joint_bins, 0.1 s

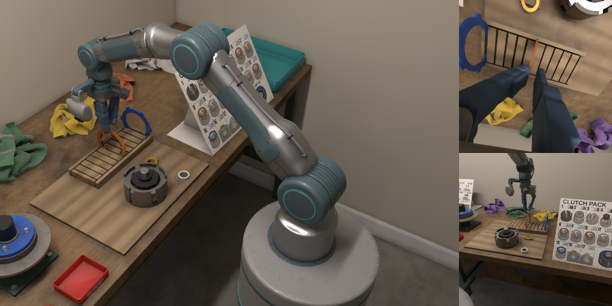R joints -11 48 69 0 63 -5, 704 129 149, 0 0 -100, -28 96 0, 12. Torso joints 167. Base. Camera -407 745 1108, 52 -55 -65, -69 -72 5

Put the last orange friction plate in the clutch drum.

129 130 127 129 129 127 34 128 128 128 128
